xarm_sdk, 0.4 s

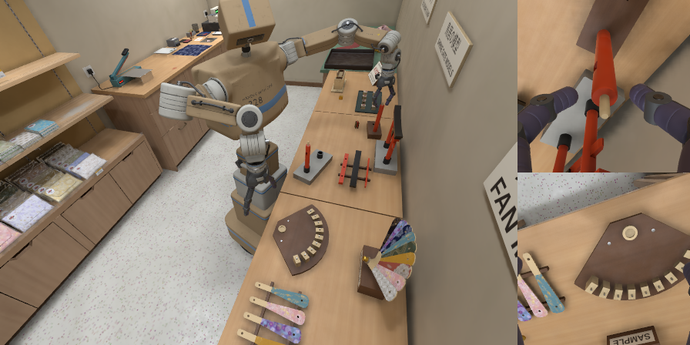R 399 -390 250, 0 0 -100, 0 100 0, 126, tips 0 -74 146, 0 74 147. L 470 507 202, 11 -7 -99, 56 83 0, 41, tips 0 29 146, 0 -29 146. Base. Camera 788 -749 885, -52 49 -70, 75 66 -10
right.set_servo_cartesian([399.4, -389.8, 250.5, 180.0, -0.1, 180.0])
right.set_gripper_position(850)
right.move_thumb(0.0, -74.4, 146.1)
right.move_index(0.0, 73.6, 146.7)
left.set_servo_cartesian([470.2, 506.9, 202.2, 180.0, 7.8, 146.2])
left.set_gripper_position(277)
left.move_thumb(0.0, 29.0, 145.7)
left.move_index(0.0, -28.6, 146.4)
base.move(0.0, 0.0, 0.0)

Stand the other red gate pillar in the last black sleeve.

right.set_servo_cartesian([399.3, -389.6, 250.6, 180.0, -0.1, 180.0])
left.set_servo_cartesian([471.9, 505.4, 186.7, 179.9, 8.0, 146.2])
left.set_gripper_position(186)
left.move_thumb(0.0, 22.3, 145.6)
left.move_index(0.0, -20.6, 146.4)
